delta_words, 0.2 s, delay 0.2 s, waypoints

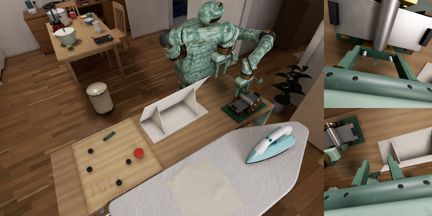R 258 561 772, 0 100 0, -86 0 -51, 42. L 452 793 877, 0 100 0, -85 0 -52, 79. Base. Camera 889, -5 72 69, 100 6 0

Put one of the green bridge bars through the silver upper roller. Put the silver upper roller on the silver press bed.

R away 1 L down 1 tipaway 0 open 7 B500500500
